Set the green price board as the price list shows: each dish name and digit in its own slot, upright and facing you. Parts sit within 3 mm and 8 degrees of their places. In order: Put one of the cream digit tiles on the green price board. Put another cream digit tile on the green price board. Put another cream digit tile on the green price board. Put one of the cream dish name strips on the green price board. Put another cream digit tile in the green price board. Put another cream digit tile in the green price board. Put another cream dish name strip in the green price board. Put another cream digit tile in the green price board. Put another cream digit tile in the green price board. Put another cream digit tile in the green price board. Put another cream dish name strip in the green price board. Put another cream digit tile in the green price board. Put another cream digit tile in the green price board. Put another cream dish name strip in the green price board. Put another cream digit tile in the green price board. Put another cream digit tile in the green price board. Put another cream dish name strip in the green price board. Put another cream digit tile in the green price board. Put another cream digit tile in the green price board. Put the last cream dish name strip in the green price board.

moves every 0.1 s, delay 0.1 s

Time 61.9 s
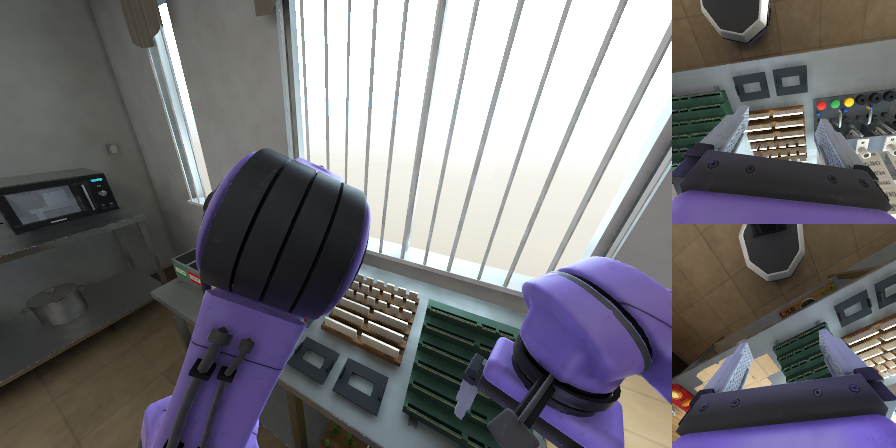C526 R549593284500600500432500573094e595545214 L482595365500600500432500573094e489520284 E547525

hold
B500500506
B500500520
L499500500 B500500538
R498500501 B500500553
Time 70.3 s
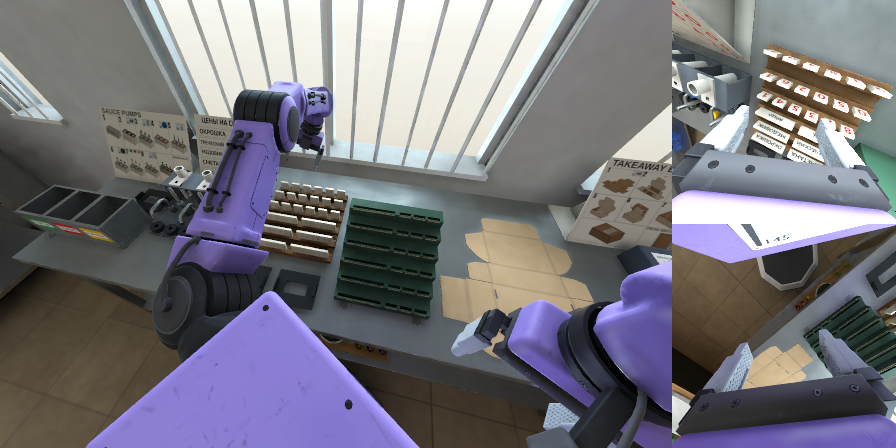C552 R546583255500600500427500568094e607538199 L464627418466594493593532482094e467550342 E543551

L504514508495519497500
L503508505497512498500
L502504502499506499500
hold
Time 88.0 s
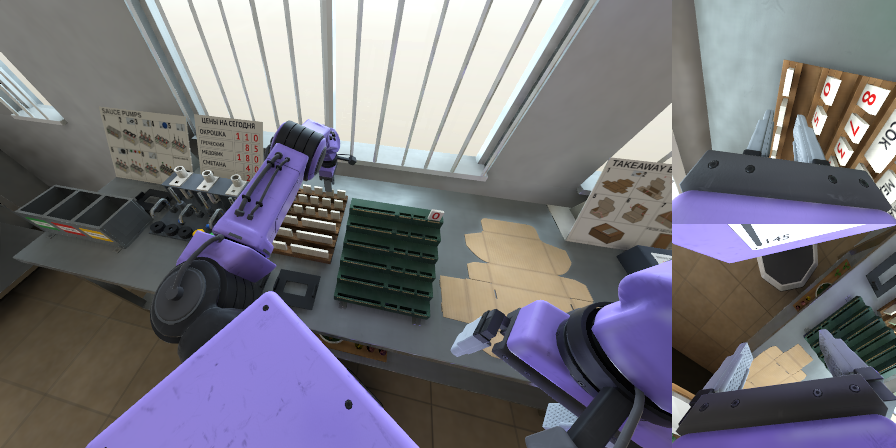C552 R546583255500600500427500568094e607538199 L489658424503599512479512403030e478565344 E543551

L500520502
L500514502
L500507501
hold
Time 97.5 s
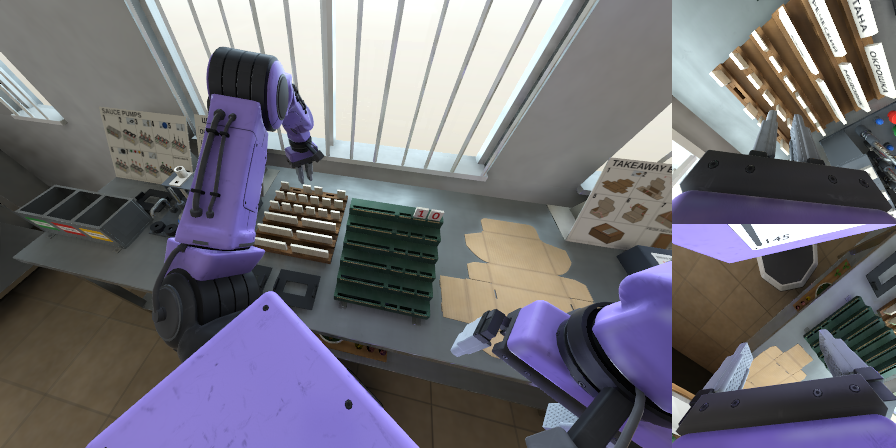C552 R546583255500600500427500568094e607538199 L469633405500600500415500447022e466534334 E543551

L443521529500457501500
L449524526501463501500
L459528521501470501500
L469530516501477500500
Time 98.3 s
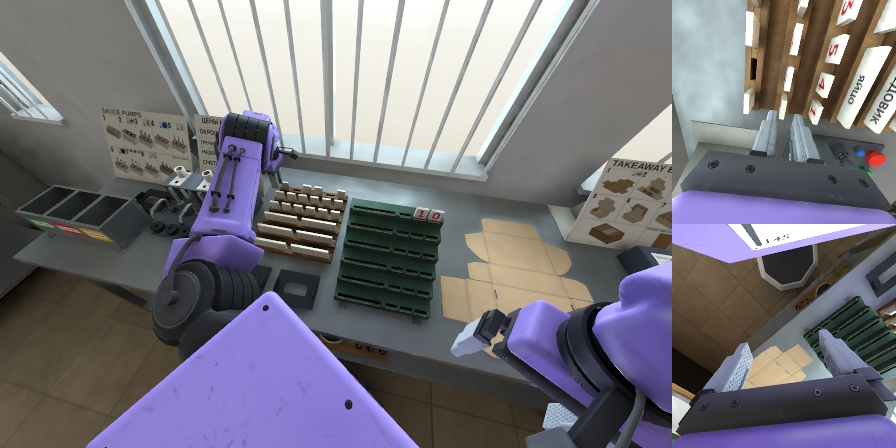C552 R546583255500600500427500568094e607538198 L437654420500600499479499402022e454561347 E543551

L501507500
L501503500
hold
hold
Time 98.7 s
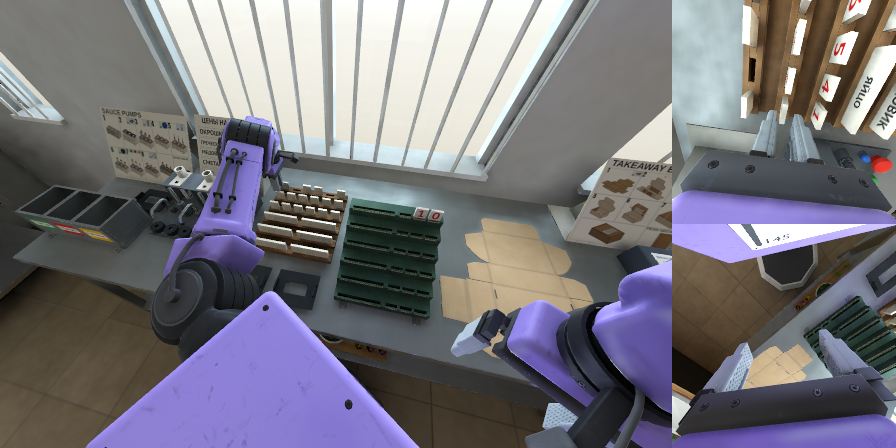C552 R546583255500600500427500568094e607538199 L437657421500600500479500402022e454564347 E543551

L500500500
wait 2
L500505500
L500510500
L500518500
L499523500
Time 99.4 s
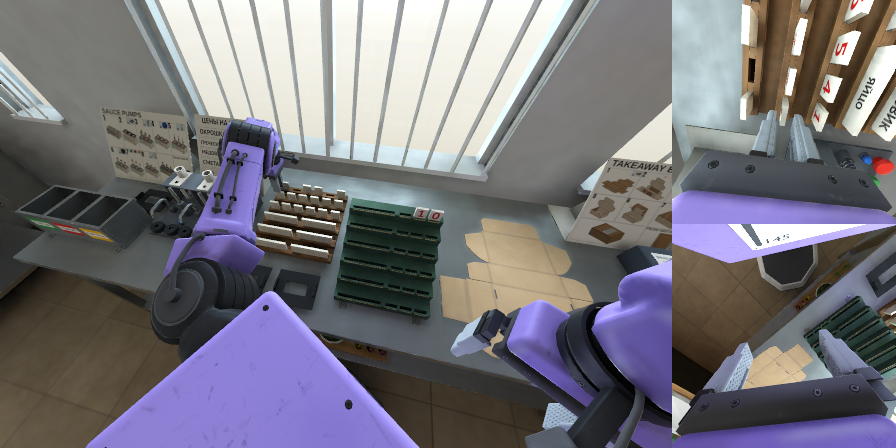C552 R546583255500600500427500568094e607538199 L437658421500600500479500402022e453566348 E543551

L499520500
L500514500
hold
hold
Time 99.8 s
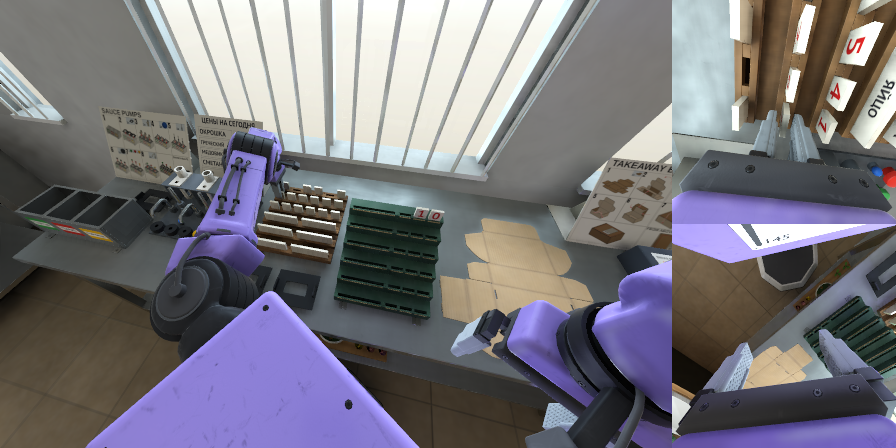C552 R546583255500600500427500568094e607538198 L437666421500600500479500402022e453572348 E543551

L500500500
L500500500500499500478
hold
L500500500500500500500
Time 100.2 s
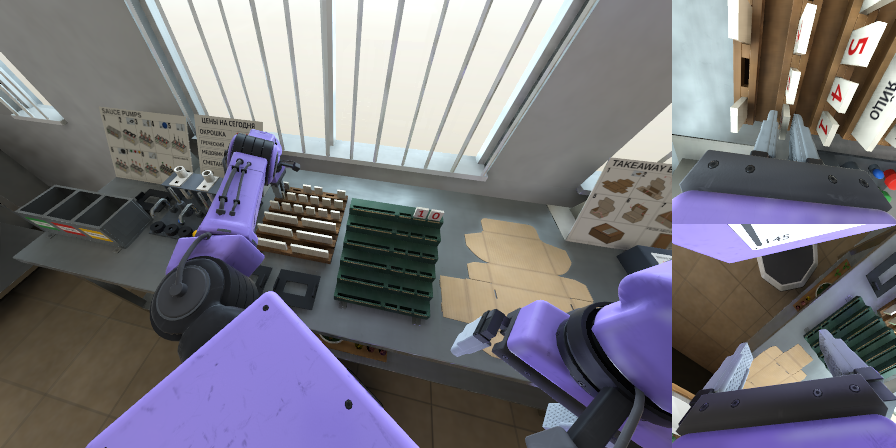C552 R546583255500600500427500568094e607538199 L437666421500600500479500402008e453572348 E543551

hold
hold
hold
L500494500
L500487500
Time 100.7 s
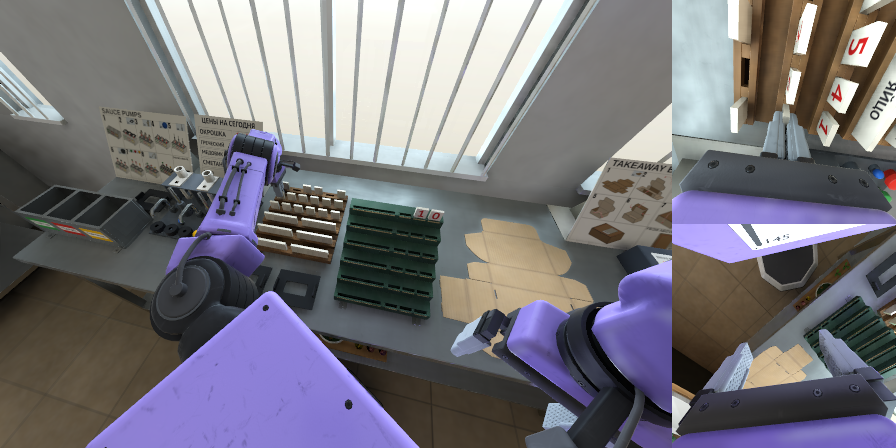C552 R546583255500600500427500568094e607538199 L437666421500600500479500402007e453572348 E543551

L502473499500501500500
L506460498500504500500
L518449495500512500500
L532445491499523500500
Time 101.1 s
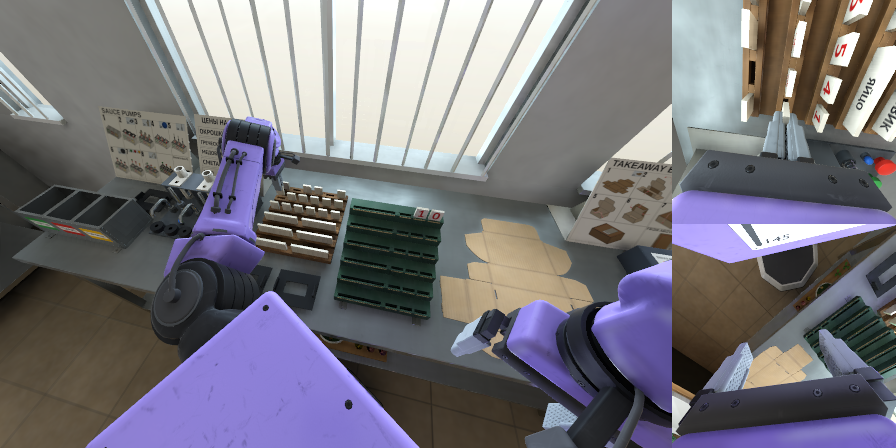C552 R546583255500600500427500568094e607538198 L438658421500600501477501403007e454564347 E543551

L549449486499535501500
L562458483499544501500
L570468481499550500500
L573474479499553500500e527473482
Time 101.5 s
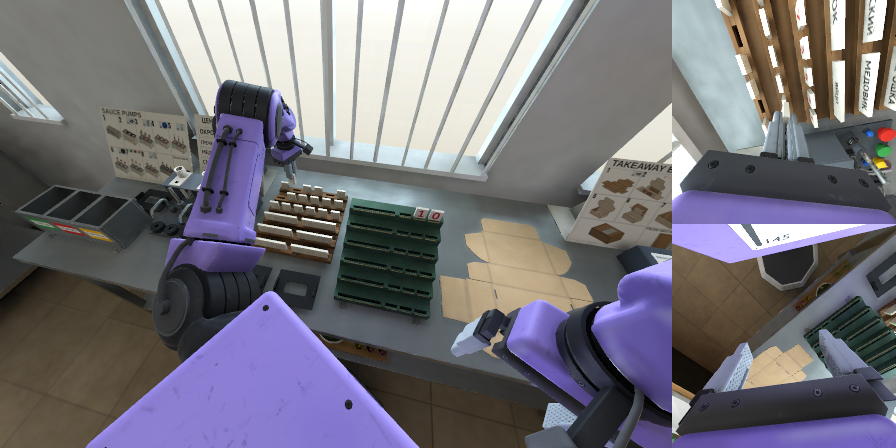C552 R546583255500600500427500568094e607538199 L457638416500600501435500424007e461546342 E543551

L574478477499554500500
L573479474499555500500
L571479471499555500500
L569479468499555500500
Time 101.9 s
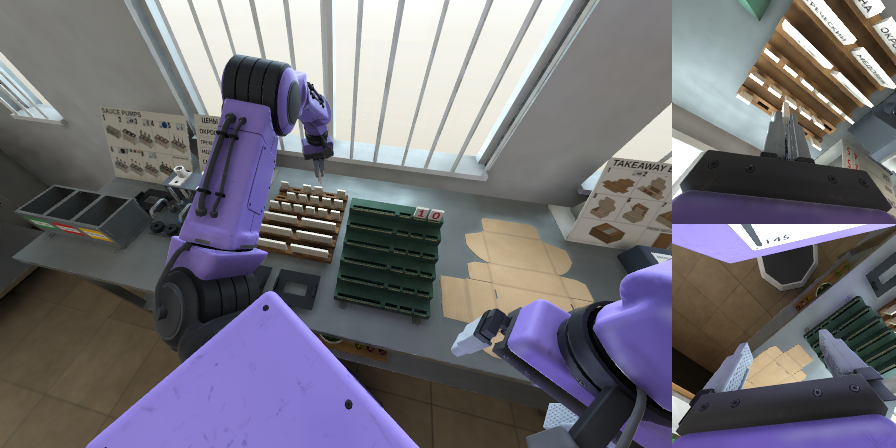C552 R546583255500600500427500568094e607538199 L484629407500600500401500483007e470536335 E543551

L568479465499554500500
L566479462499554499500
L564479460499553499500
L562479457500553499500
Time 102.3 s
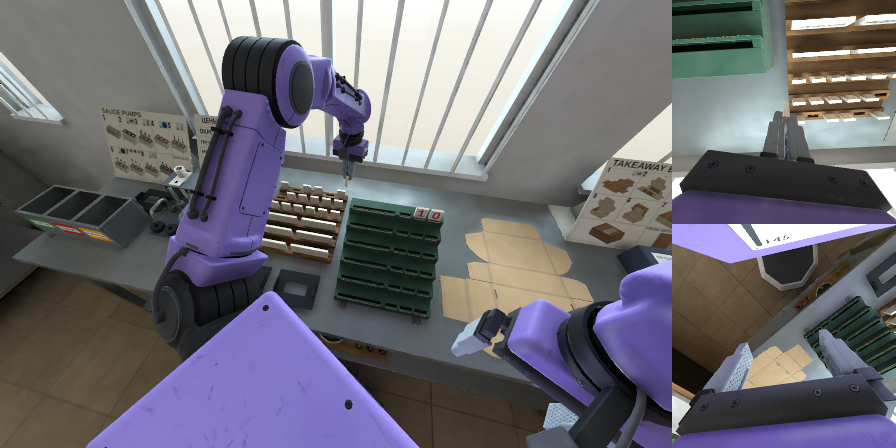C552 R546583255500600500427500568094e607538199 L506622396499600500410499544007e476530328 E543551

L560480455500552500500
L556481454500551500500
L551483456499547500500
L545486460499542500500
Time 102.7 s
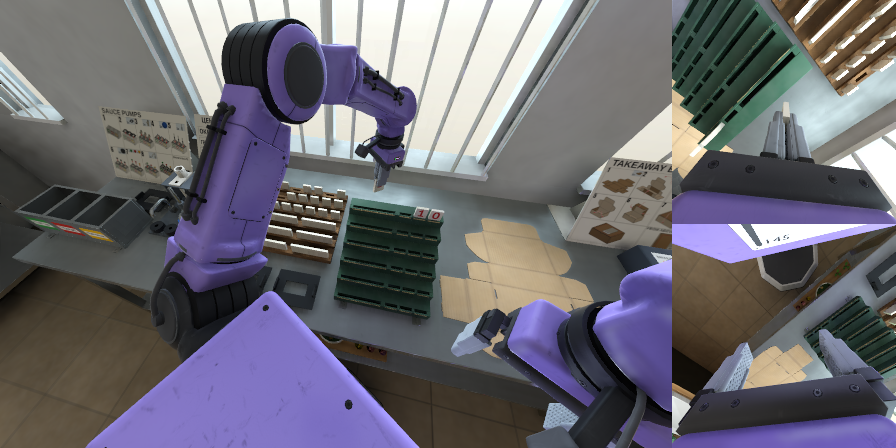C552 R546583255500600500427500568094e607538199 L529615380500600501458499591007e479525322 E543551

L538491466499536499500
L532495472499530499500
L525502479500523500500
L518508485500516500500
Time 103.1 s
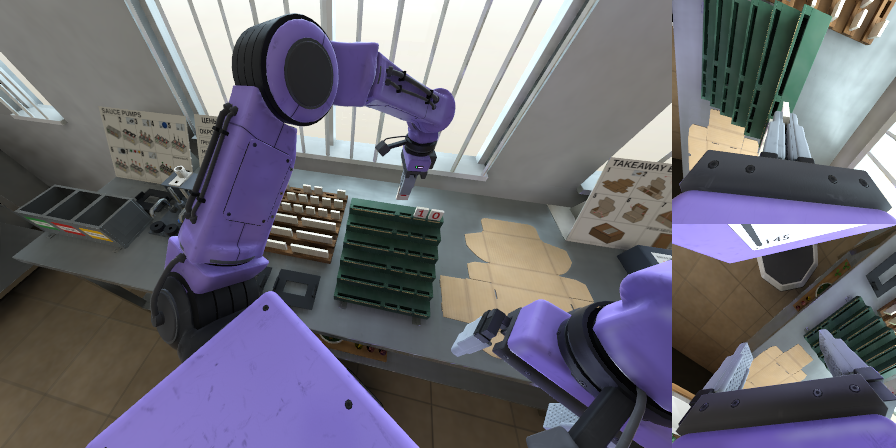C552 R546583255500600500427500568094e607538199 L545611366500600500510500599007e483524319 E543551

L509517491
L503522496
L500521500
L500515501500500500500
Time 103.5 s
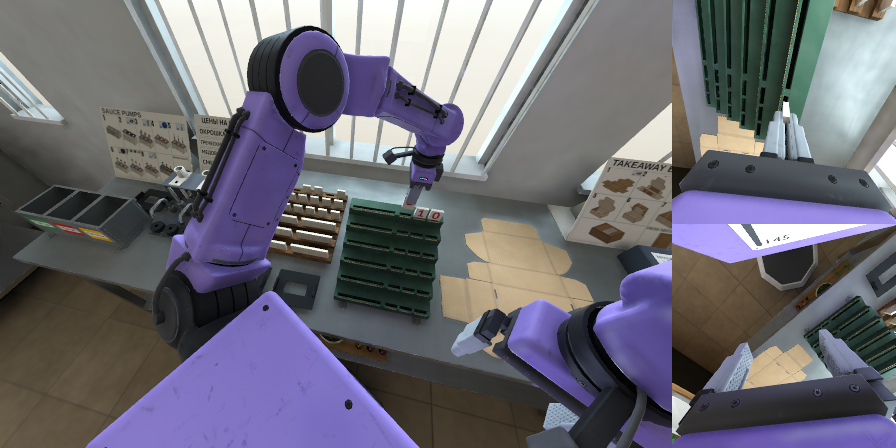C552 R546583255500600500427500568094e607538199 L549616362500600500520500598007e486527319 E543551

L500508501
hold
hold
hold
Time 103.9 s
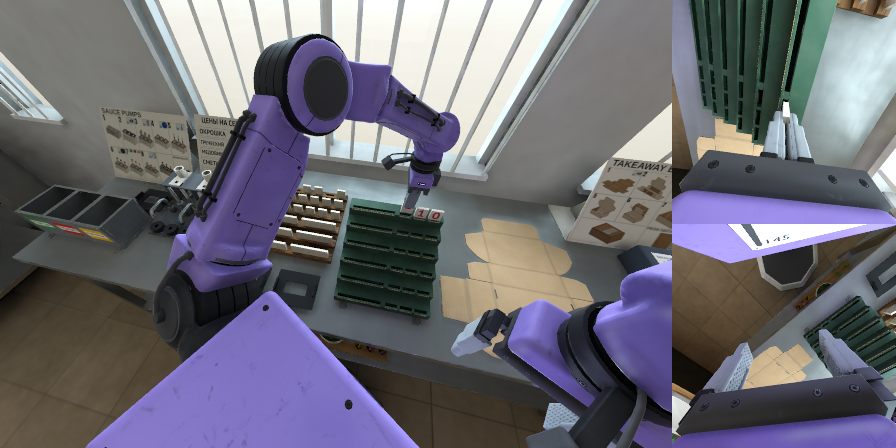C552 R546583255500600500427500568094e607538199 L549620363500600500521500598007e487528320 E543551

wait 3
L500501499
L500503499500501499500
L500505499
L500506500
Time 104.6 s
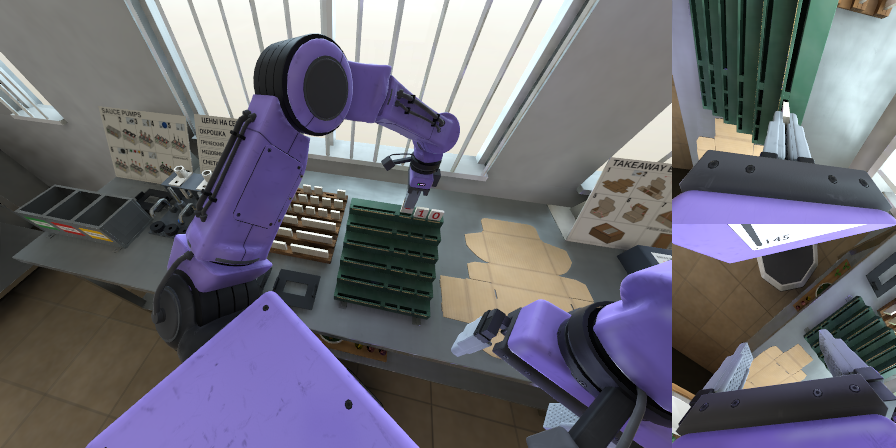C552 R546583255500600500427500568094e607538199 L549620363500600500521500598007e487528320 E543551

L500507500
L500507500
L500506500
L500506500
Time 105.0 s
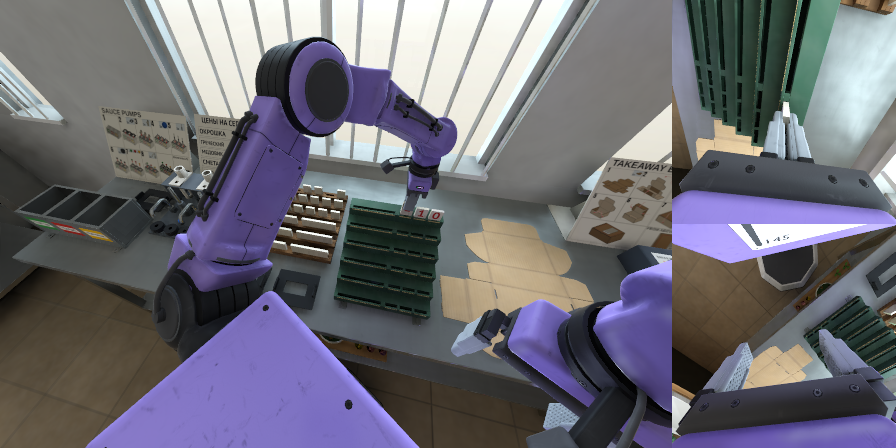C552 R546583255500600500427500568094e607538199 L549623362500600500521500598007e487529321 E543551

L500506500
L500506500
L500505500
hold
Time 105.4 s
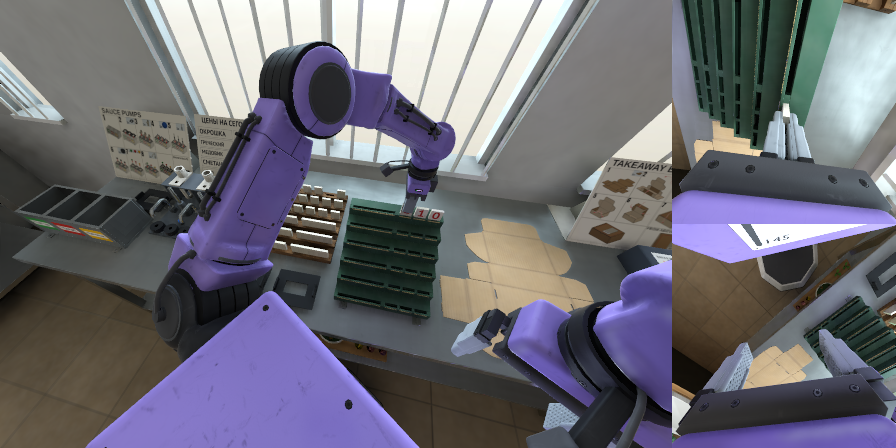C552 R546583255500600500427500568094e607538199 L549625363500600500521500598007e488530321 E543551

hold
hold
L500500500500500500515
hold
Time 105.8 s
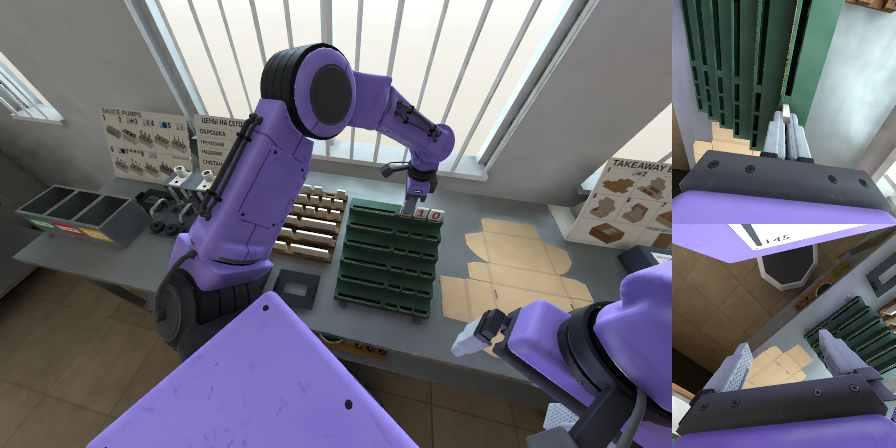C552 R546583255500600500427500568094e607538199 L549626363500600500521500598008e488530322 E543551

hold
hold
L500497499
L499492499
L498483500500498500500
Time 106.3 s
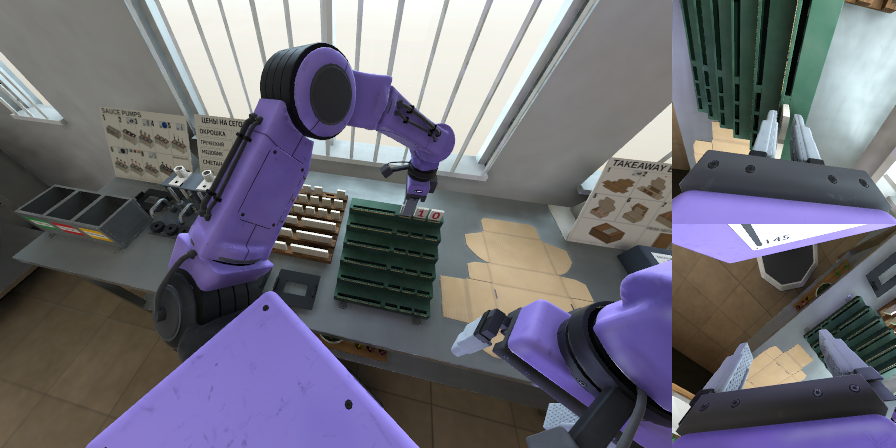C552 R546583255500600500427500568094e607538199 L549625362500600500521500598022e488530321 E543551

L495474500500496500500
L486472500500488500500
L472479499500478500500
L458491499500466500500
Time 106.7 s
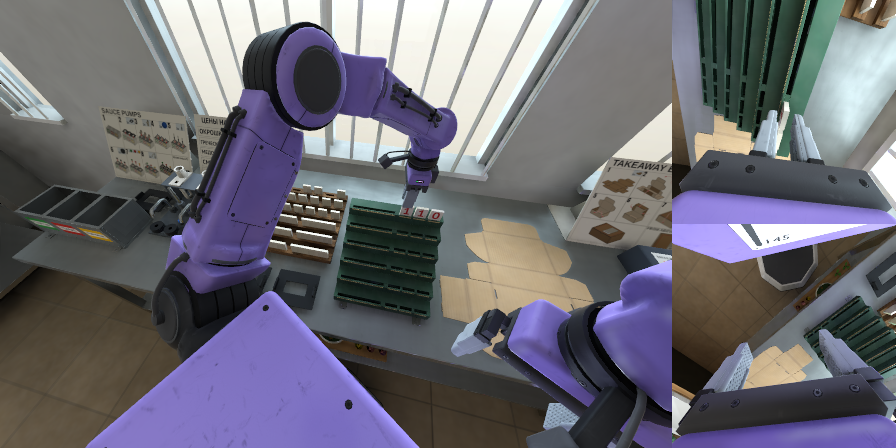C552 R546583255500600500427500568094e607538199 L546617362501600500512500599022e485526319 E543551

L446503499499456501500
L439512499499450501500
L436518498499448501500
L435520498500447500500
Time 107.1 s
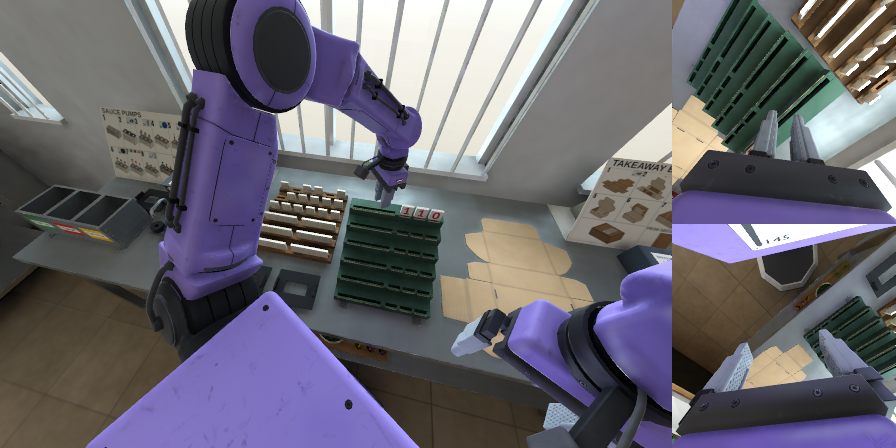C552 R546583255500600500427500568094e607538199 L526618362500600500456500590022e477518313 E543551

L435521498500447500500
L434522498500447501500
L435522499499447501500
L435522499500447501500
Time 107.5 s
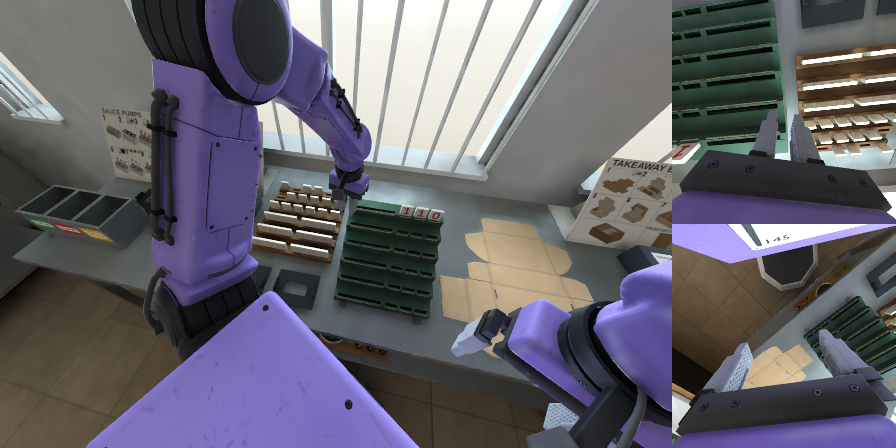C552 R546583255500600500427500568094e607538199 L501626361501600500409501541022e473513308 E543551

L435522499500447501500
L435522498500448501500
L435522498500448501500
L435522498500448501500
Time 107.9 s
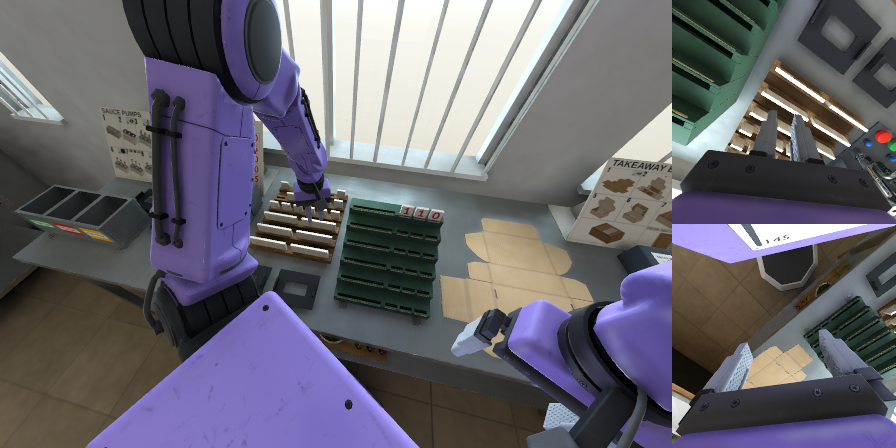C552 R546583255500600500427500568094e607538199 L477635360501600500404501474022e471513309 E543551

L436523498500448501500
L440523499500451500500
L445522499500456501500
L453521499500462501500
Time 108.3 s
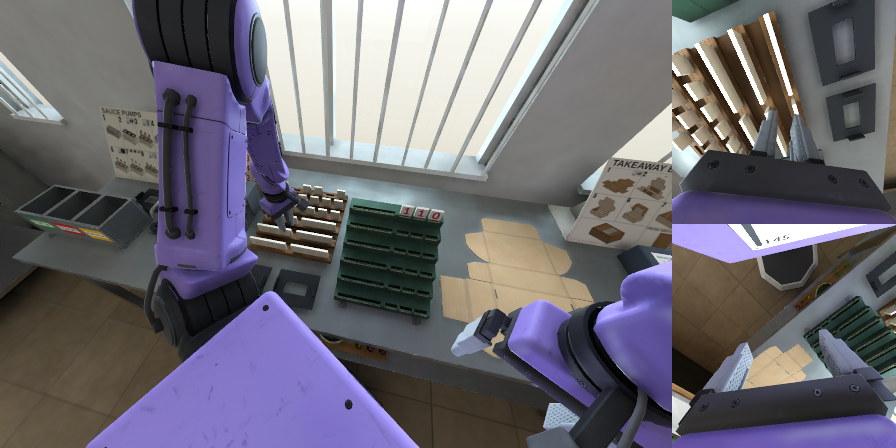C552 R546583255500600500427500568094e607538199 L454643360501600500440500420022e466516316 E543551

L461520499500469501500
L472521499500477501500
L482522499500485501500
L491520500
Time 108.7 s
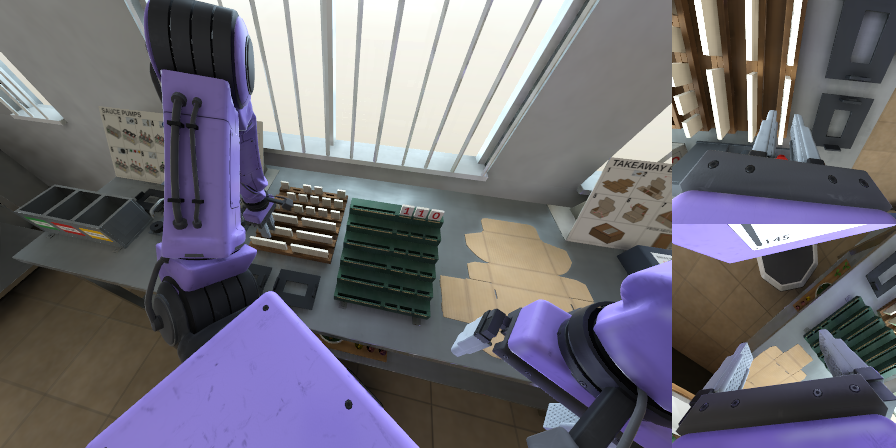C552 R546583255500600500427500568094e607538199 L441650359500600499473499404022e460522324 E543551

L497515500501497500500
L499509500
L500504500
hold
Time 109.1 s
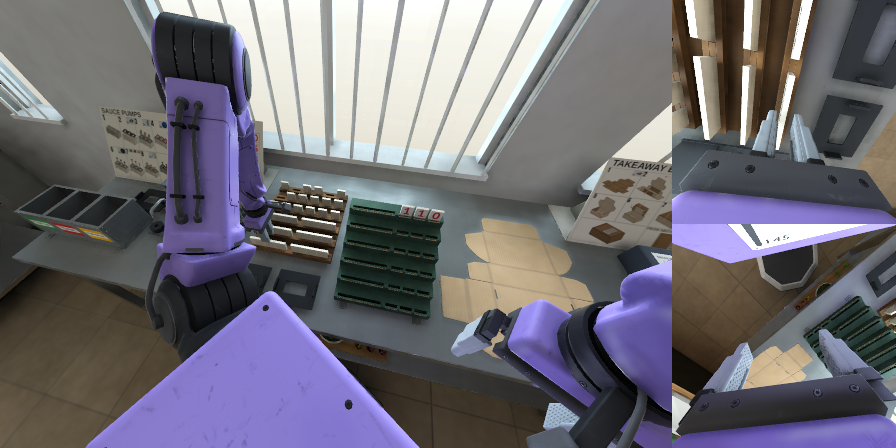C552 R546583255500600500427500568094e607538198 L439656359500600500480500402022e457526328 E543551

hold
hold
L500500500
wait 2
L500505500
L500511500
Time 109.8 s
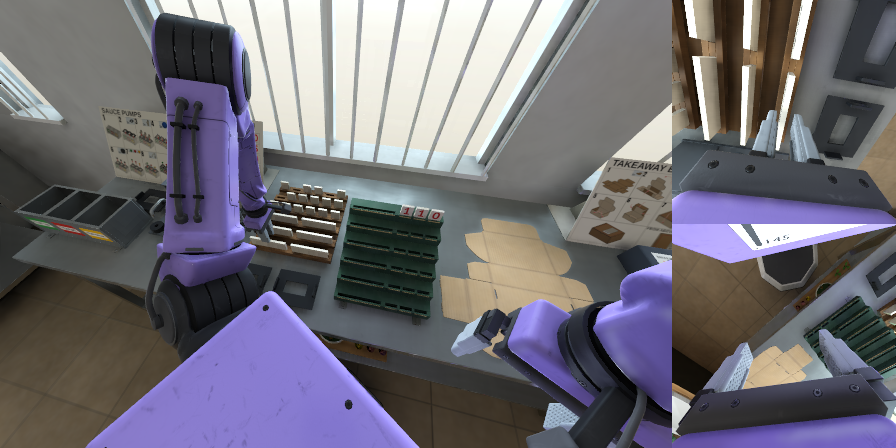C552 R546583255500600500427500568094e607538199 L438657359500600500479500402022e457526328 E543551

L500519500
L500522500
L500520499
L500513500
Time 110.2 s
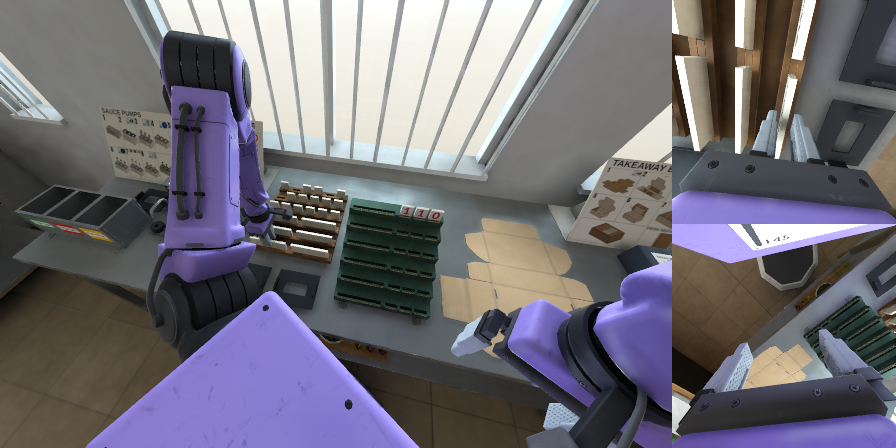C552 R546583255500600500427500568094e607538199 L438663359500600500479500402022e455530332 E543551

L500506500
hold
hold
L500500500
L500500500500500500478
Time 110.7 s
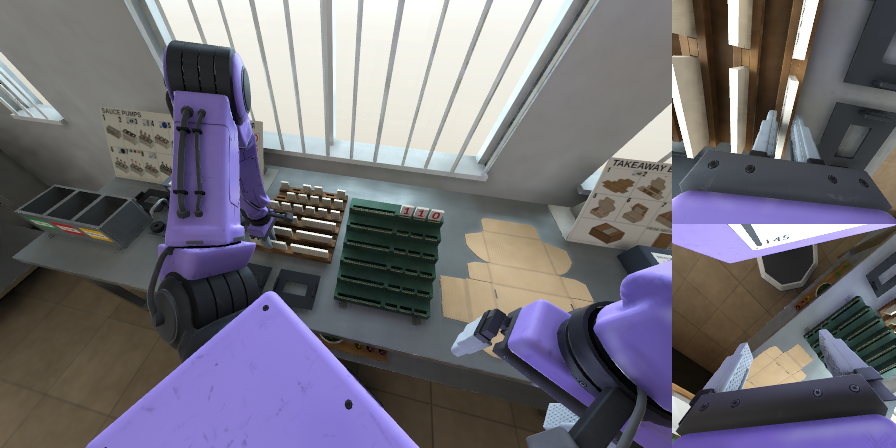C552 R546583255500600500427500568094e607538199 L438666359500600500479500402022e453532334 E543551

hold
hold
hold
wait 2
L500495500
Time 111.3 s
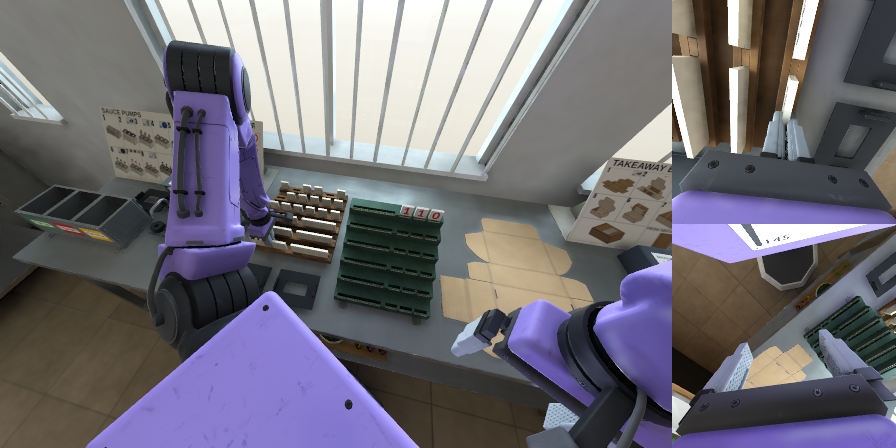C552 R546583255500600500427500568094e607538199 L438666359500600500479500402007e453532334 E543551

L500487500
L501474500500501500500
L503461500500503500500
L509448500499510500500
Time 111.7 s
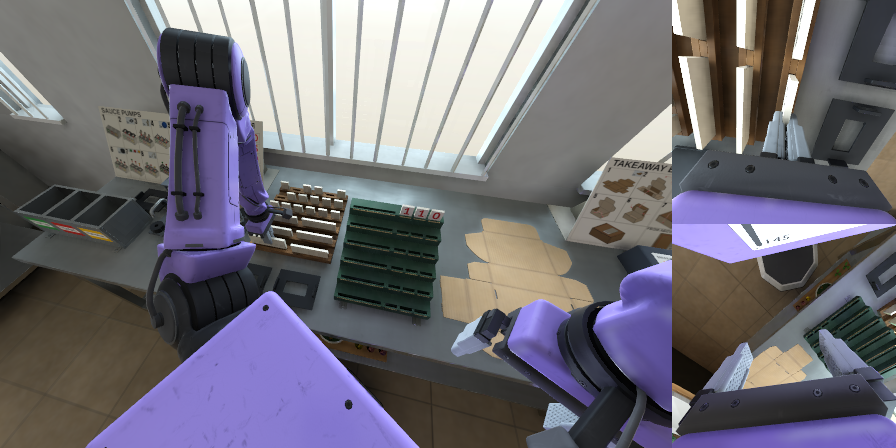C552 R546583255500600500427500568094e607538198 L439660359500600500479500402007e455529331 E543551

L518439501499518500500
L531440503499531500500
L541447504500543500500
L547460504500550500500
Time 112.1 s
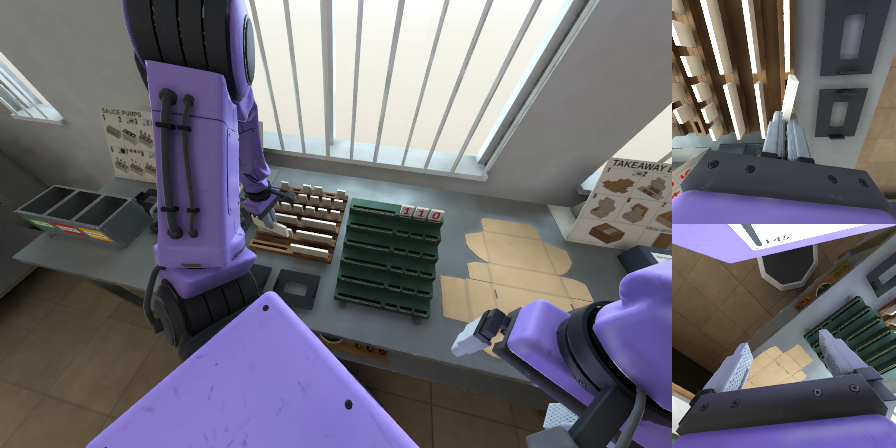C552 R546583255500600500427500568094e607538199 L445641360500600500459500409007e464516317 E543551

L549470505499553500500
L549478505499553500500
L550482506499553500500
L550483505500553499500
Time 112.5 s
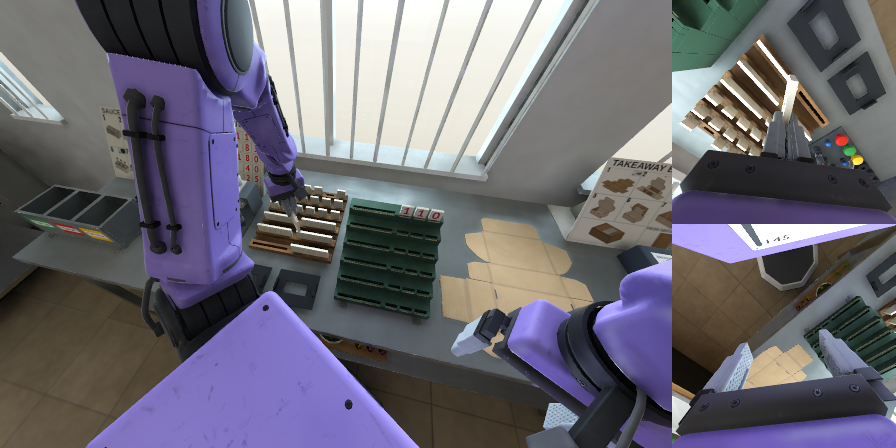C552 R546583255500600500427500568094e607538199 L464627362500600500408500461007e467511306 E543551

L551483505500553499500
L550483504500552499500
L550484504500552499500
L549484505500552499500
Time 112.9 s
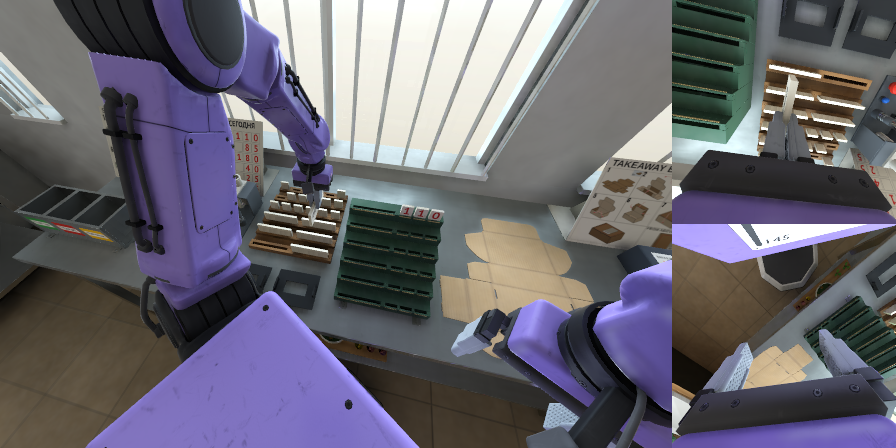C552 R546583255500600500427500568094e607538199 L483621364500600500404500529007e465510304 E543551

L550484505500552499500
L549484505500552500500
L549484504500552500500
L547486504500550499500
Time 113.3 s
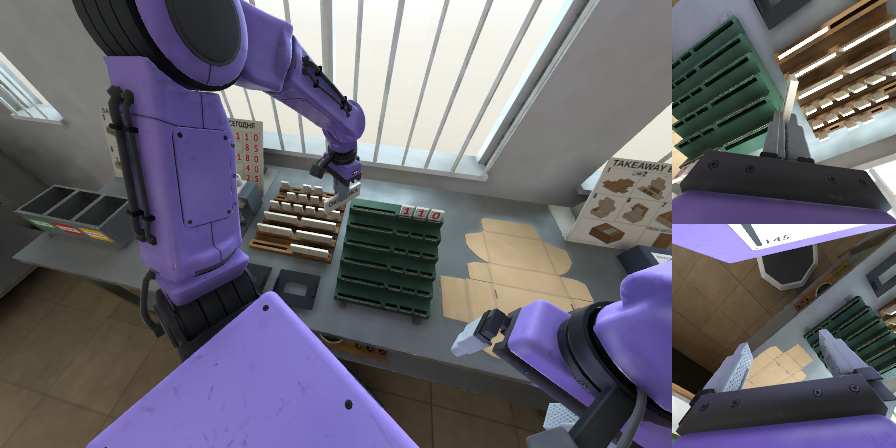C552 R546583255500600500427500568094e607538199 L502615366499600500444500583007e463511308 E543551

L545488504500546499500
L539492504500540499500
L533496503500534499500
L524502502500526499500
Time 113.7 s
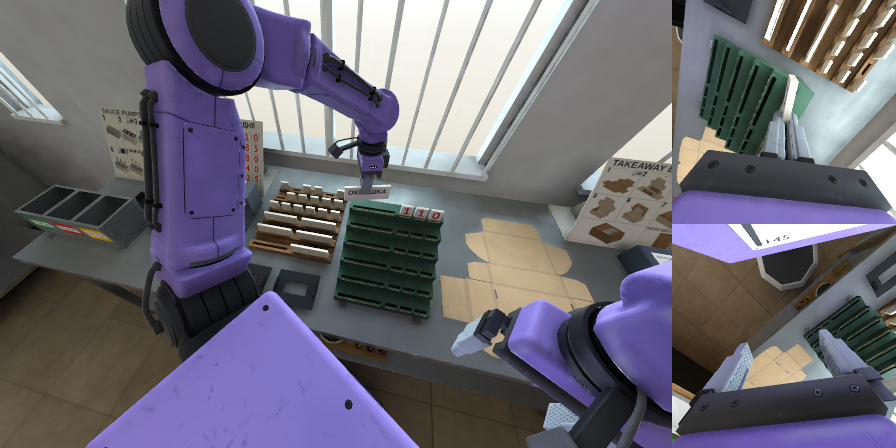C552 R546583255500600500427500568094e607538199 L516611367500600500493500600007e465516315 E543551

L517508502500519500500
L509516501
L503522500501504500500
L501521500
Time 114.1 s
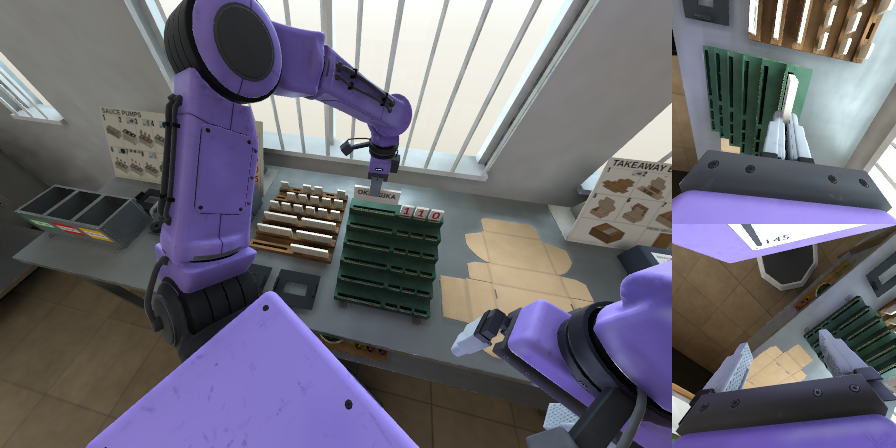C552 R546583255500600500427500568094e607538199 L524614368499600499521501598007e467520320 E543551

L500514500
L500507499
L499503499
hold
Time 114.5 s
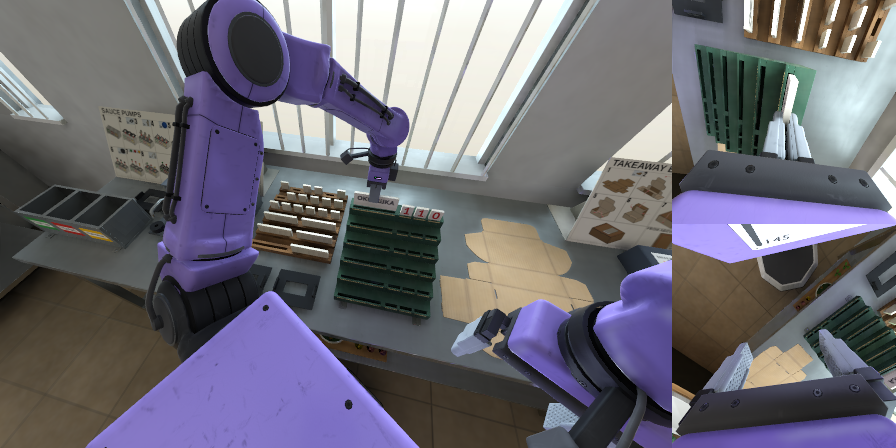C552 R546583255500600500427500568094e607538199 L524620368500600500521500598007e469521321 E543551

L500500500
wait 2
L500501500
L500503500
L500505499
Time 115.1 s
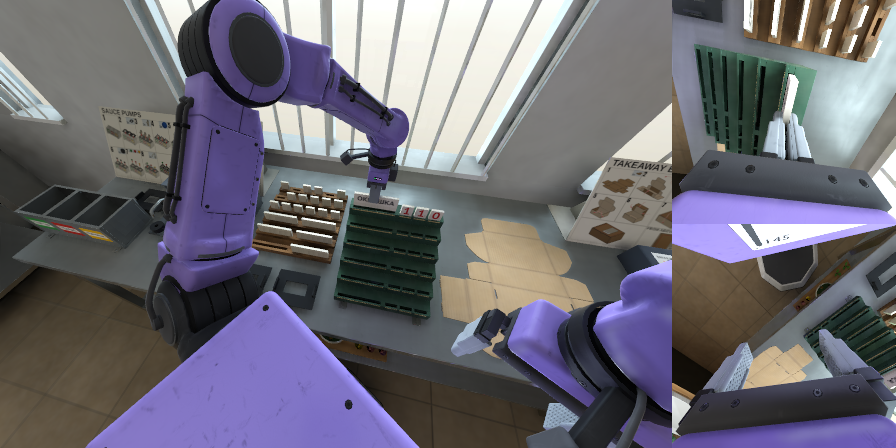C552 R546583255500600500427500568094e607538199 L524621368500600500521500598007e469521322 E543551

L500506499
L500507500
L500507500
L500506500
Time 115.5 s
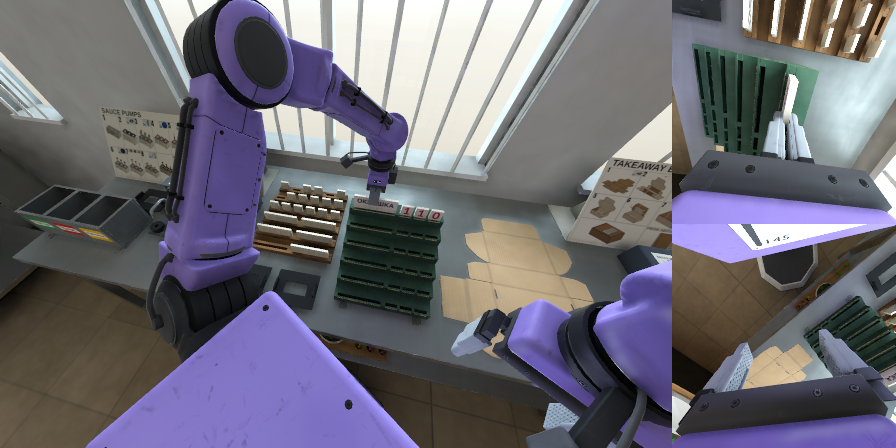C552 R546583255500600500427500568094e607538199 L524623368500600500521500598007e470522322 E543551

L499506500
L499506500
L500506500
L500505500
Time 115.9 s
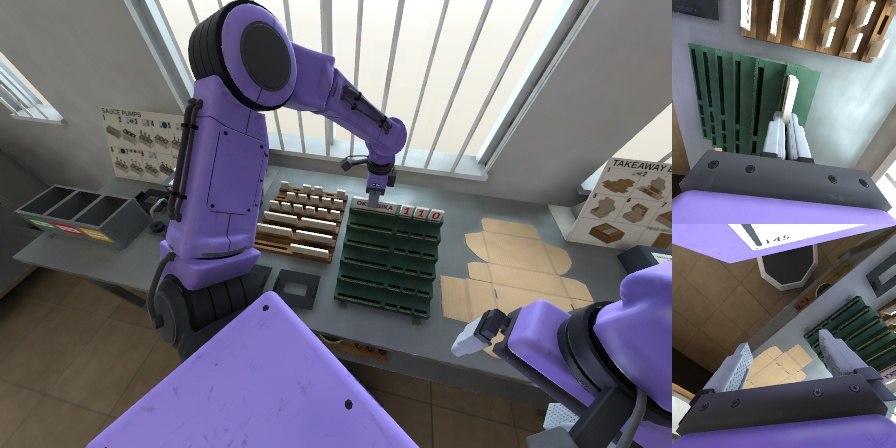C552 R546583255500600500427500568094e607538199 L524625368500600500521500598007e471523323 E543551

hold
hold
L500502500499500500500
hold
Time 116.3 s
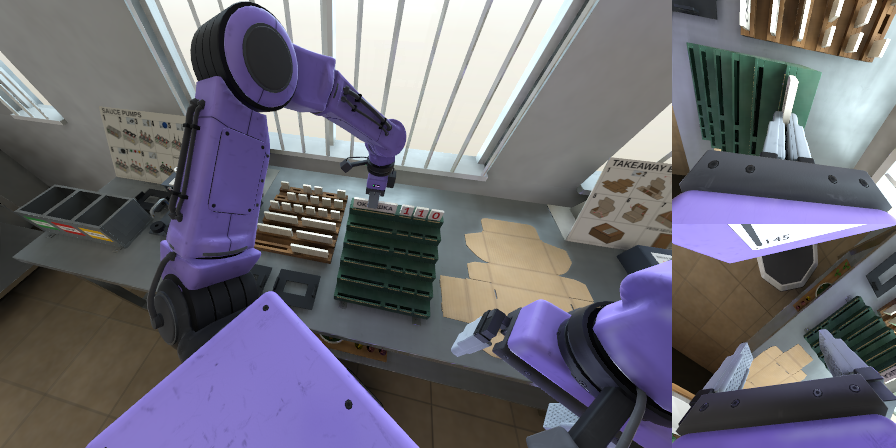C552 R546583255500600500427500568094e607538199 L524626368500600500521500598007e471523324 E543551

hold
L500500500
L500500500501500500500
hold
hold
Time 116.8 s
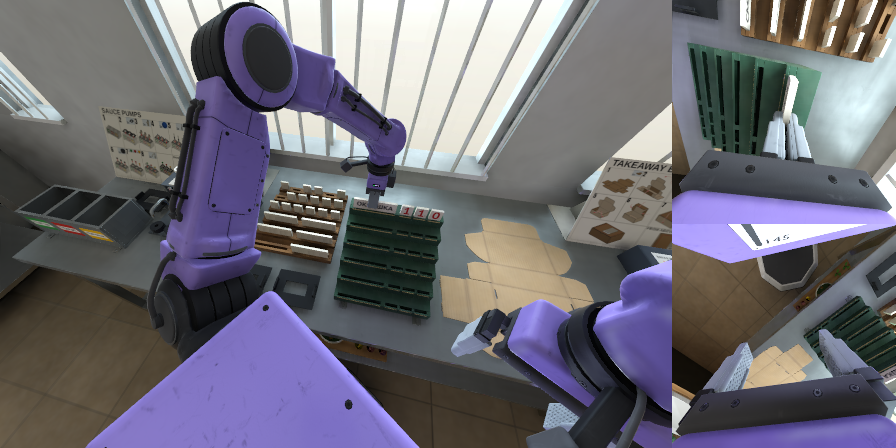C552 R546583255500600500427500568094e607538199 L524626368500600500521500598007e471524324 E543551

L500500500500500500515
hold
hold
hold
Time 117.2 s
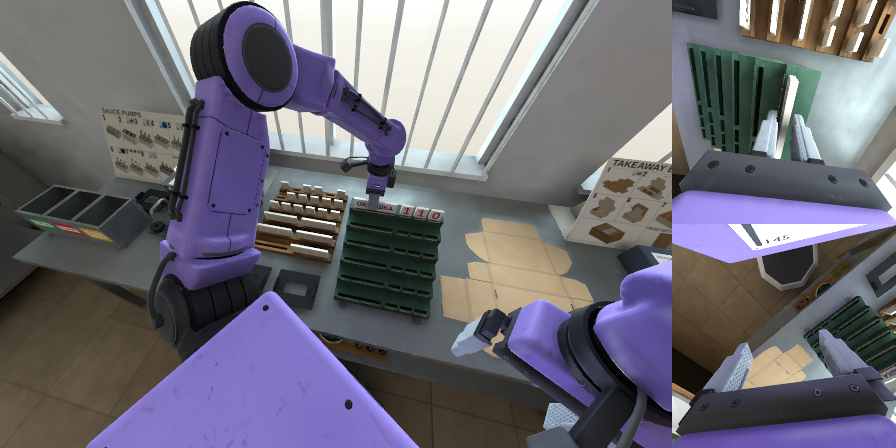C552 R546583255500600500427500568094e607538199 L524626368500600500521500598022e471523323 E543551

L500498500
L500494500
L499486500499499500508
L497476502500496500500
L491472507501490501512
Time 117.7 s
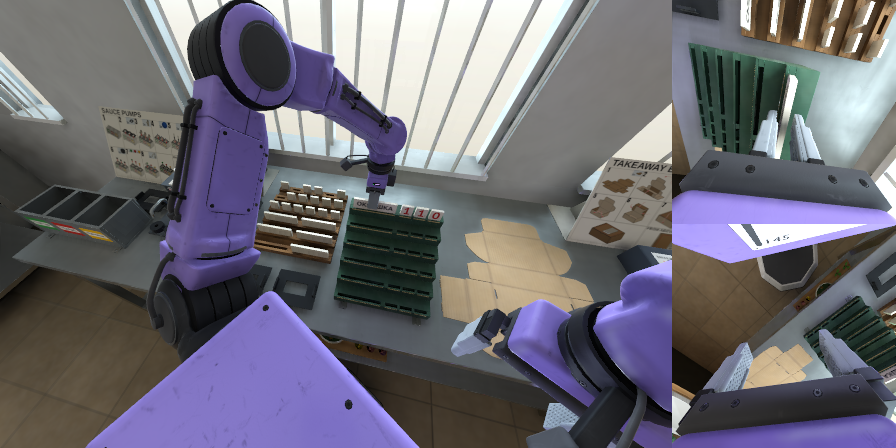C552 R546583255500600500427500568094e607538199 L524625368500600500521500598022e470523323 E543551

L480477515502479501500
L469487523502468502500
L460498531504457502500
L455507536505451502500
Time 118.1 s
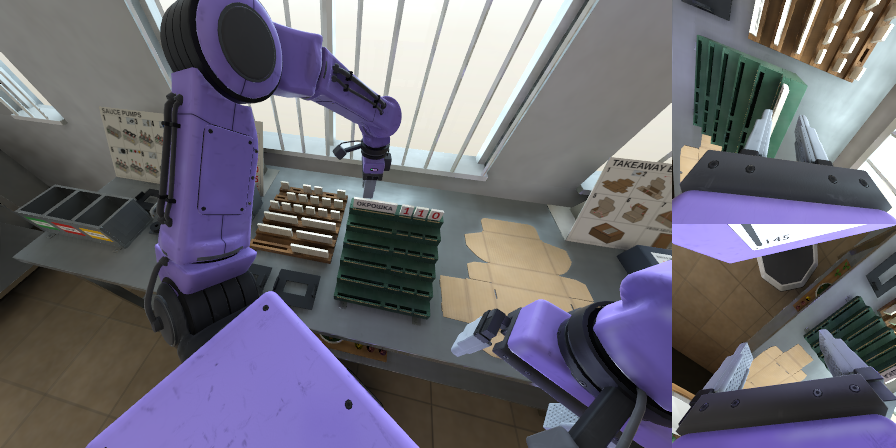C552 R546583255500600500427500568094e607538199 L517615373499600502497498600034e468519319 E543551

L452513538506448502500
L452516538507448501500
L451518537508448501500
L451518538509448500500
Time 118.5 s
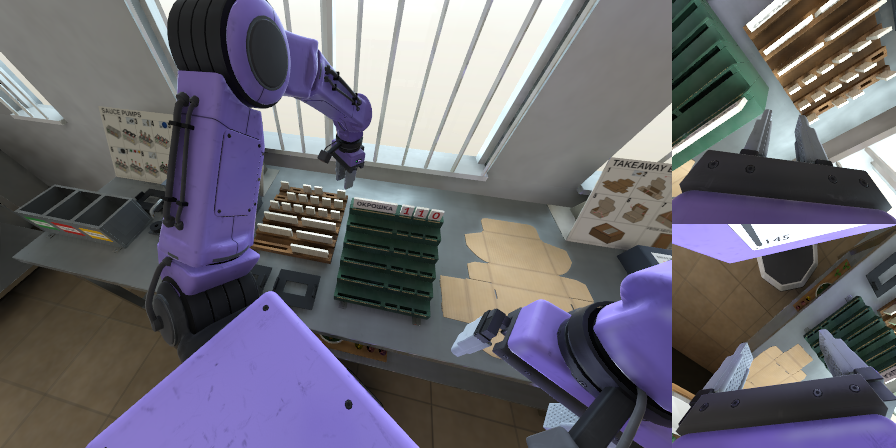C552 R546583255500600500427500568094e607538199 L500619386494600506437492577034e471520320 E543551

L451518538509448500500
L451518538510449499500
L451519538511449498500
L452519538512449497500
